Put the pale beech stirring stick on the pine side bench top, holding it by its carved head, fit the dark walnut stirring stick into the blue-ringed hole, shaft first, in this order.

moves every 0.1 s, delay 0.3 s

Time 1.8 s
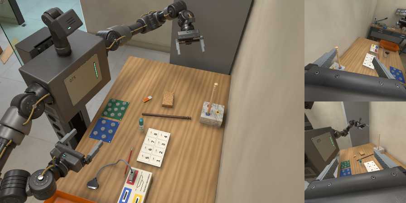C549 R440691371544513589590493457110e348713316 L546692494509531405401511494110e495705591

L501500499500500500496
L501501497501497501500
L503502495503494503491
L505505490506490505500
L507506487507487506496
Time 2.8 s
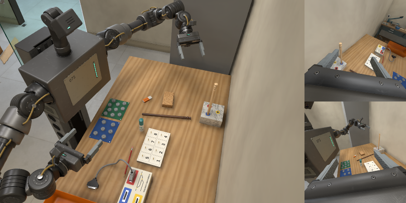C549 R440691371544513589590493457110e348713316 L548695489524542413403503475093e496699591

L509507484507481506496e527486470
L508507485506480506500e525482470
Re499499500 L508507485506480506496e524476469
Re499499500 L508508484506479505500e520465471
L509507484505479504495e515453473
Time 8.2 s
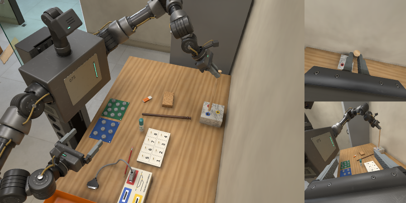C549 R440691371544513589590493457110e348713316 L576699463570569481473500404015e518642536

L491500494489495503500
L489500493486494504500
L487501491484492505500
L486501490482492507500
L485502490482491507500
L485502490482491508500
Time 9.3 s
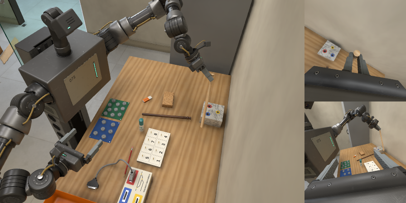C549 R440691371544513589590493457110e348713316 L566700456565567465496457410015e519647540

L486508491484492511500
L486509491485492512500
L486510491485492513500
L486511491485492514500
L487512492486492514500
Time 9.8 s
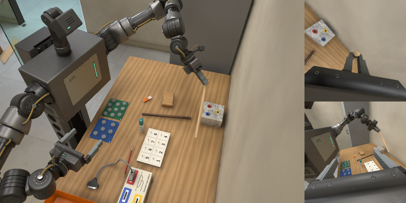C549 R440691371544513589590493457110e348713316 L560703452560566455517434427015e520650544

L487513492486492514500
L488516492487492515500
L487517491488492516500e504512502
L488518492488492516500e503511502
L487521493489491516500
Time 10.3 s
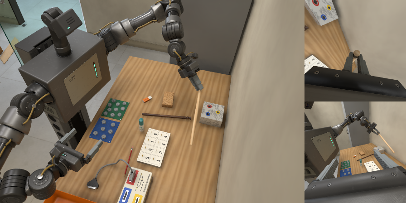C549 R440691371544513589590493457110e348713316 L553709447552566446542425449015e521656546

L488522493489491517500
L488524493490492517500
L489525493491492517500
L489528493492492518500
L489529493492491518500
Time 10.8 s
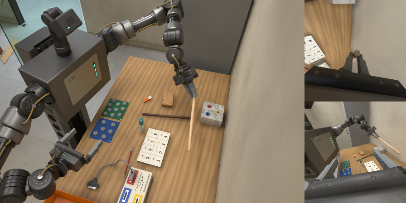C549 R440691371544513589590493457110e348713316 L547718443542567440567432471015e524662546

L489532493493491518500
L490533494494491518500
L490536494495491519500e504520497
L490538495495490519500
L491540495496490519500
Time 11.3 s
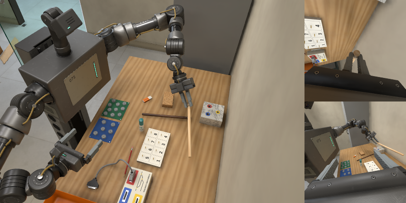C549 R440691371544513589590493457110e348713316 L542732440531569435588452491015e526673546

L492543495496490518500
L493546496497491517500
L494549497498492515500e502529493
L495552498498494512500
L497554499499496508500
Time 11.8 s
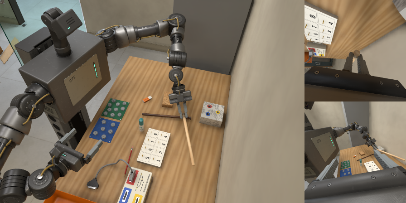C549 R440691371544513589590493457110e348713316 L538751437520572434598482510015e528685543

L498551500
L499544500
L499534500e498520495
L500524500e499512495
L500514500e499508498
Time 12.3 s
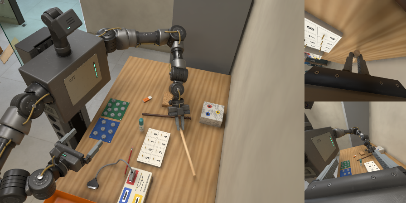C549 R440691371544513589590493456110e348713316 L536776436513574433598500519015e529700540

L500507500e499506500
L500502501e499503502
hold
hold
L500503501500500501521
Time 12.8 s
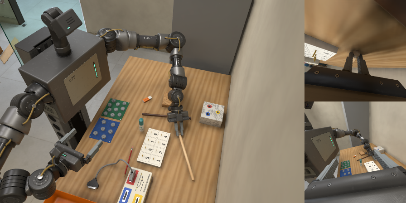C549 R440691371544513589590493457110e348713316 L536786435513573433598500519015e528707538

hold
hold
hold
hold
hold
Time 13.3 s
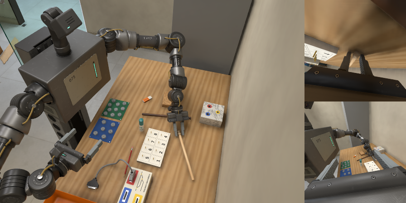C549 R440691371544513589590493457110e348713316 L535787435512573433598501519034e528708539

hold
L502495501501500499503
L502488502503501498509
L502482504505504496500
L502482506508506495506e505476495
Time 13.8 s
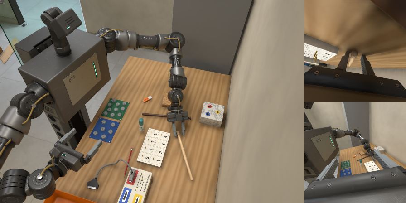C549 R439691371544513589590493457110e348713316 L535787436512573433598500519035e528708539

L502484508510509493500e505474490
L503488509512511492506e505474487
L504491511514512491500
L504492512515512490505
L504492512515513489500
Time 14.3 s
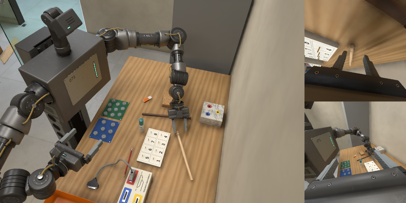C549 R440691371544513589590493457110e348713316 L536780438513578439599492511050e529699537

L504493512515513490504
L504492512514513491500
L505493512514513492500
L505494512513514494500
L505496511512515496500
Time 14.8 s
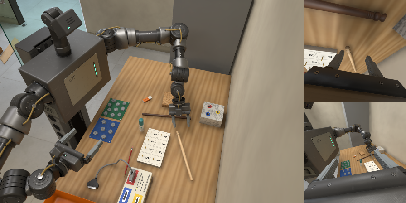C549 R440691371544513589590493457110e348713316 L538776443516588456596476486065e531688530

L504498512511517500500e499484488
L504500512511518502500e499486488
L505500511510518504500
L505501511510518504500
L505501512510518504500
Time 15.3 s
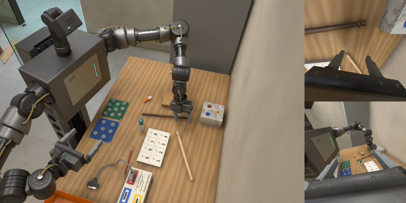C549 R440691371544513589590493457110e348713316 L540773450513595473586476455065e531679523

L505500511510519504500
L505500512510518504500
L505500511510518505500
L506500512509518505500
L506500511508518505500
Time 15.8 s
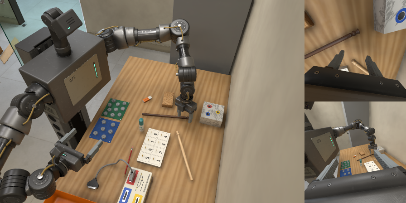C549 R440691371544513589590493457110e348713316 L543774455500599487569491428065e531676517

L505500510505518506500e500504488
L503499509503518508500
L502500508500518510500
L502500507498517511500
L502500506496517511500e500507494
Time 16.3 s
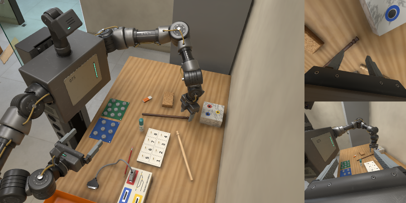C549 R440691371544513589590493457110e348713316 L545774460490599501546505411065e531675510

L502499506495517512500e500510492
L501499506495517512500
L501499506495516512500
L501499506496515511500
L501499505497513510500
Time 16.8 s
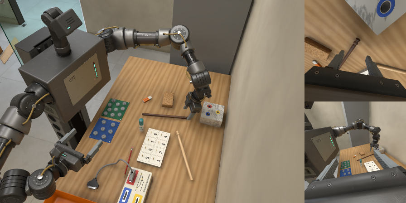C549 R440691371544513589590493457110e348713316 L546773463473596502517507402065e531678507

L501499503498510507500
L501500502498506504500
L500500501499503502500
L500500502
hold
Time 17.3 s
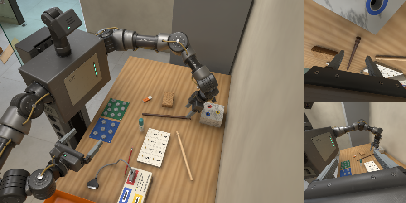C549 R440691371544513589590493457110e348713316 L546773466457590504493501400065e529680497

L500500500500500500500
hold
L500500500
hold
hold
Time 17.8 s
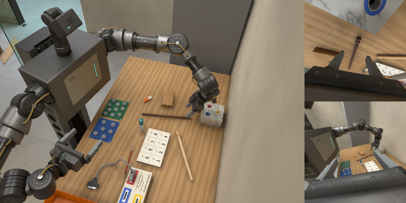C549 R440691371544513589590493457110e348713316 L546773466455589504490500400065e529681496

L501508500500500500477
L501517499500500500468
L501525499
L501528500500500500473e499527493
L500524500
L498519500
L498512500
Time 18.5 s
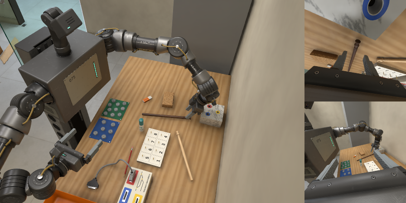C549 R440691371544513589590493457110e348713316 L547778466455589505490500400042e529685494

L498508501
hold
L500501500
hold
L500500500500500500470
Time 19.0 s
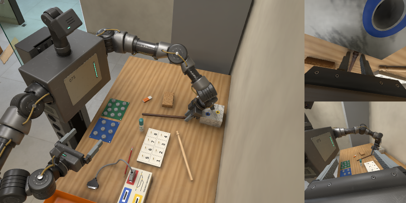C549 R440691371544513589590493457110e348713316 L546787466455589505490500400030e529693493

hold
hold
hold
hold
hold
hold
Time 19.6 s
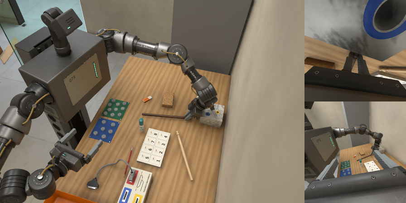C549 R440691371544513589590493457110e348713316 L546787466455589504490500400015e529693493

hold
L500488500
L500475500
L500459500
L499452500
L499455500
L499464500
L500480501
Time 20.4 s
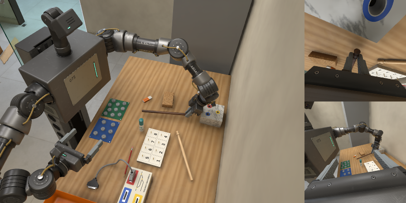C549 R440691371544513589590493457110e348713316 L546774466456590504490500400015e529683496

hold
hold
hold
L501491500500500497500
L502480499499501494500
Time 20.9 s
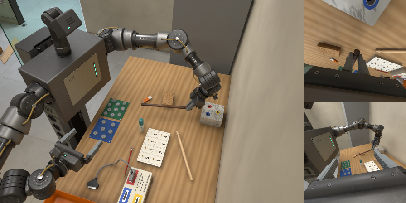C549 R440691371544513589590493457110e348713316 L546765466455589504490500400015e529676497

L504466499498501489500
L504458500498502486500
L507451500498502483500
L508448500497502482500
L510448499497502481500
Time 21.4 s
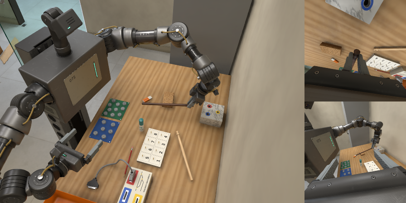C549 R440691371544513589590493457110e348713316 L548754466467594504489500401015e529666506

L510451499497502480500e486463524
L512454499497502479500e484463520
L512458499497502480500e482463517
L512461498497502480500e483469515
L513464498496502480500e485475515
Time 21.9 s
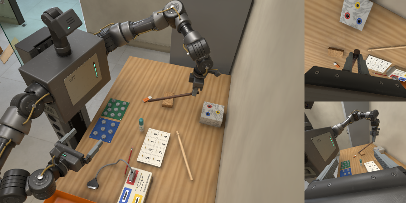C549 R440691371544513589590493457110e348713316 L552732466497600500486500401015e524652516

L514468499496502480500
L514471499496502480500
L515474499496502480500
L515477498496503480500
L516480498496503480500
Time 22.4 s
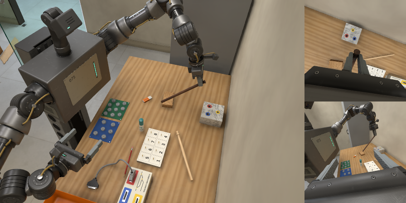C549 R440691371544513589590493457110e348713316 L558714465530595495482500402015e516638524

L516483498495503480500
L517486498495502480500
L517489499495502480500
L518491498495502480500
L518493498495503480500
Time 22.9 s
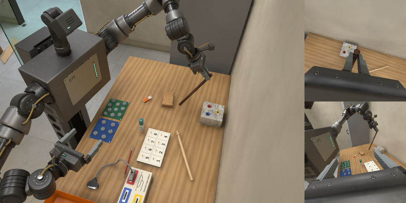C549 R440691371544513589590493457110e348713316 L567703464562577486478500403015e513635532

L517496498495503482500
L514498499496502485500e510518508
L510498499497501489500
L507499500498501492500
hold
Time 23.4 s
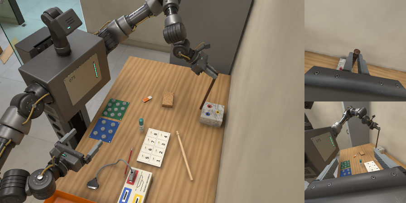C549 R440691371544513589590493457110e348713316 L574700463581555478474500403015e515638534

L501500500
hold
hold
hold
L500505499499500499500
L500510498
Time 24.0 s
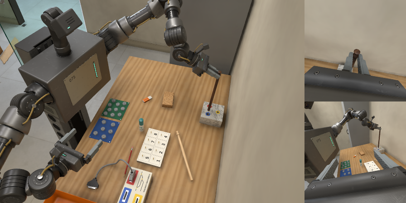C549 R440691371544513589590493457110e348713316 L577700463585547476473501404015e518643536

L500516498e507513497
L501517499e509518499
L501516500e508516500
L501513501e506511500
L499513500
L499515500
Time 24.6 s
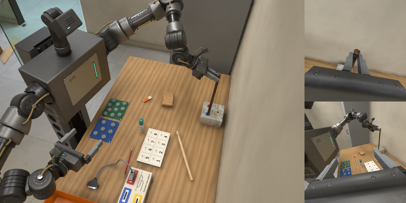C549 R440691371544513589590493457110e348713316 L577705462586546476473500404015e520647535

L500520500
L501521500
L500521500
L499519500
L499513500
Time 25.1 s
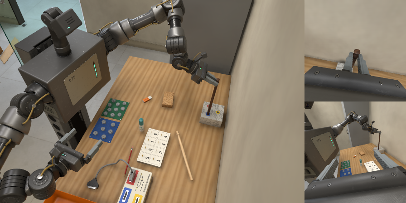C549 R440691371544513589590493457110e348713316 L577714463586546476473500404015e523653534

L499508500
hold
L500503500
hold
hold
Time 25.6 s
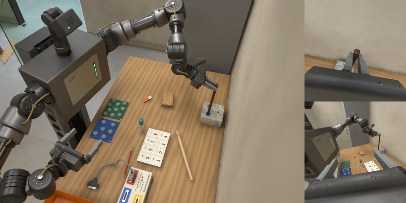C549 R440691371544513589590493457110e348713316 L577720463586545476473500404015e525657534

L501502500501500501521
hold
hold
hold
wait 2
L495497502500500500515
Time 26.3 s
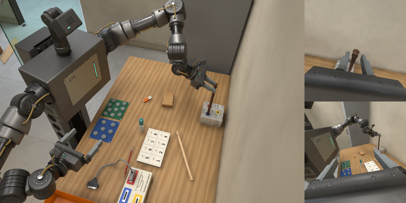C549 R440691371544513589590493457110e348713316 L577721462586546476473501404036e525657533

L487493504
L476487507499500500516
L464481510e488469490
L459477511500500500505e480454481
L458477512e472443473
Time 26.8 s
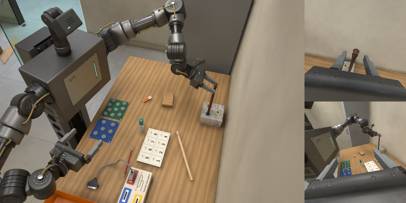C549 R440691371544513589590493457110e348713316 L575720463585546476473501404051e525656533

L466481510e471447473
L476486509e475461479
L486492506
hold
hold
